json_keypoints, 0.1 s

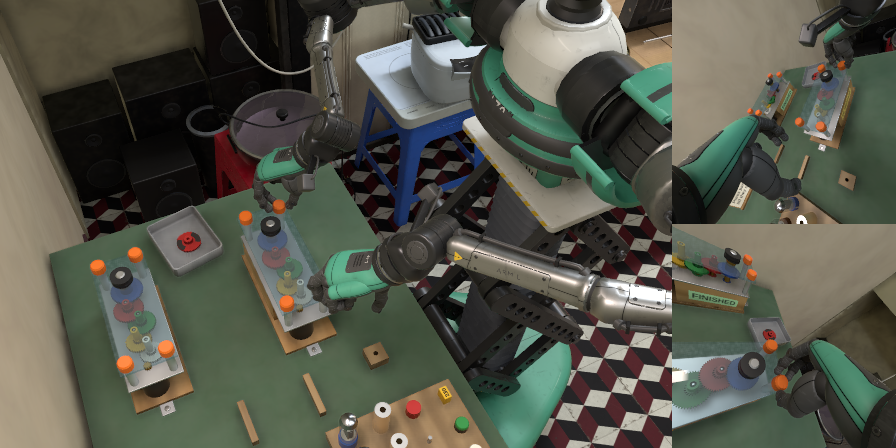R 427 -167 142, 1 1 -100, 76 -65 1, 18, tips 9 29 123, 26 62 125, 4 63 124, -9 41 58, -22 40 52. L 419 133 236, -1 0 -100, -77 64 1, 59, tips 15 -10 125, 24 -84 125, 7 -84 126, -10 -40 66, -22 -40 59. Base. Camera 664 627 1085, -26 -58 -77, -91 41 0
{"right": {"points": [426.1, -167.6, 261.7, 412.9, -154.5, 141.6, 442.0, -179.2, 141.8], "thumb": [8.7, 29.4, 123.0], "index": [26.4, 62.5, 125.0], "middle": [4.4, 62.7, 124.4], "ring": [-9.2, 40.5, 57.6], "little": [-21.9, 40.1, 52.3]}, "left": {"points": [420.2, 133.2, 356.3, 388.7, 158.6, 236.5, 449.9, 108.1, 236.0], "thumb": [14.5, -9.7, 124.6], "index": [23.6, -84.0, 125.4], "middle": [6.5, -84.1, 125.5], "ring": [-10.2, -40.2, 65.7], "little": [-21.6, -39.6, 59.3]}, "base": [0.0, 0.0, 0.000]}

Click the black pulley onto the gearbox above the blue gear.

{"right": {"points": [426.3, -167.6, 261.9, 406.8, -149.6, 141.8, 448.3, -184.0, 142.0], "thumb": [13.9, 22.2, 124.1], "index": [25.8, 72.7, 125.0], "middle": [5.4, 70.4, 125.4], "ring": [-10.2, 40.0, 61.2], "little": [-20.8, 39.6, 55.3]}, "left": {"points": [420.2, 133.2, 356.3, 388.6, 158.7, 236.6, 449.9, 108.1, 236.1], "thumb": [14.6, -9.6, 124.6], "index": [23.6, -84.2, 125.4], "middle": [6.5, -84.3, 125.5], "ring": [-10.2, -40.2, 65.4], "little": [-21.3, -39.6, 58.6]}}
